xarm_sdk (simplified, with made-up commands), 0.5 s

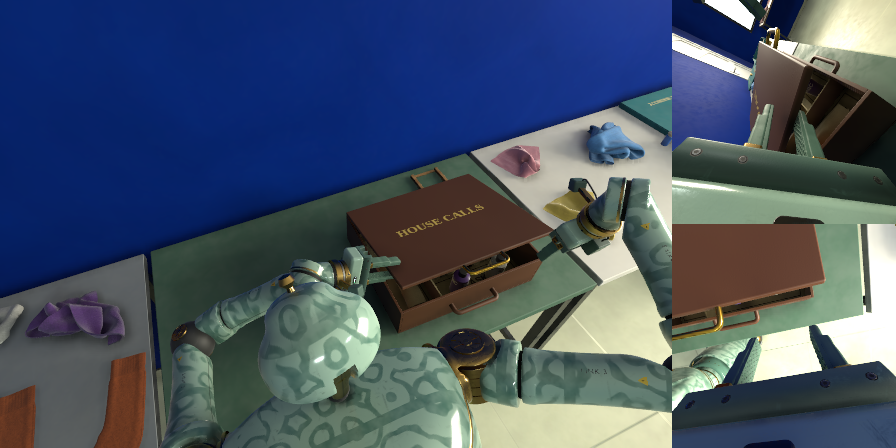R 267 -563 234, 25 0 -97, -1 -100 0, 64. L 399 -232 187, -7 -96 -28, -25 29 -93, 28. Base. Camera -30 48 924, 62 -22 -75, -38 -92 -5
right.set_servo_cartesian([266.9, -563.3, 234.2, -179.8, -14.6, -0.6])
right.set_gripper_position(495)
left.set_servo_cartesian([398.5, -232.2, 187.2, -106.8, -14.9, -179.7])
left.set_gripper_position(216)
base.move(0.0, 0.0, 0.0)

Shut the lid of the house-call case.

right.set_servo_cartesian([266.9, -563.3, 234.1, -179.8, -14.6, -0.6])
left.set_servo_cartesian([393.1, -230.4, 167.8, -105.9, -10.8, -179.8])
left.set_gripper_position(213)
base.move(-0.2, 0.1, 0.0)
